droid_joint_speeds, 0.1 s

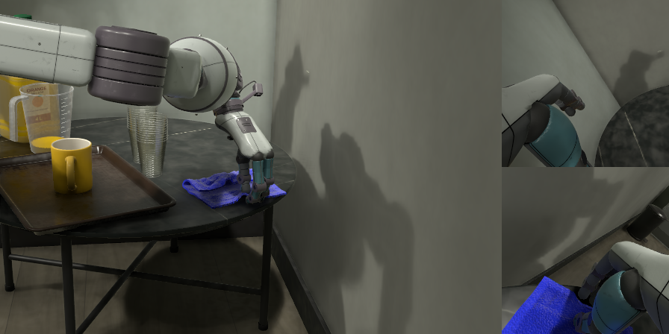R joints 127 47 -95 80 61 -102 137, 894 -436 421, 2 3 -100, -22 -98 -3, 23, tips 21 36 153, 30 79 155, 6 80 154. L joints 126 32 -42 118 50 -115 56, 790 100 856, 14 0 -99, -99 0 -14, 119, tips 21 14 152, 30 -130 154, 6 -130 154. Torso joints 18. Camera -138 -1476 1001, 66 67 -34, 72 -69 4

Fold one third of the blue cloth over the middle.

[0.00, 0.00, 0.00, 0.00, 0.00, 0.00, 0.00, 0.88, 0.000, 0.011, 0.000, 0.000, -0.019, 0.000, 0.000, -0.016, 0.000, 0.00, 0.00, 0.00, 0.00, 0.00, 0.00, 0.00, 0.00, 0.000, 0.000, 0.000, 0.000, 0.000, 0.000, 0.000, 0.000, 0.000, 0.000]
